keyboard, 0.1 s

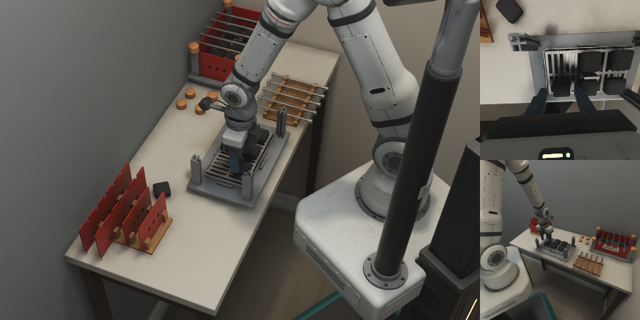R 1 1176 1093, 0 100 0, 34 0 94, 56. Base. Camera 1271, 0 73 68, 100 0 0

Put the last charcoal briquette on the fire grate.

> a18 r11 s2 q4 j1
